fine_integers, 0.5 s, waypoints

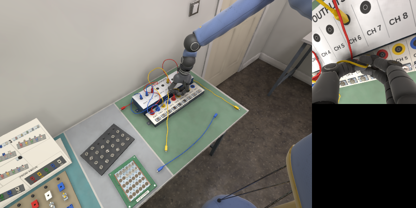R 540 -643 60, 16 6 -98, -91 -37 -17, 0, tips 0 -4 154, 15 -2 156, -15 1 157. Base. Camera 494 119 921, 15 -60 -79, -98 -20 -4
54045,-64303,5995,-24844,16743,-1497,0,0,-442,15357,1517,-250,15620,-1517,126,15748,0,0,0

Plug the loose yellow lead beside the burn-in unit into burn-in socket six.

53657,-64425,4681,-24355,16374,-1926,0,0,1134,14527,1517,-1396,14914,-1517,-1351,14909,5,1,7
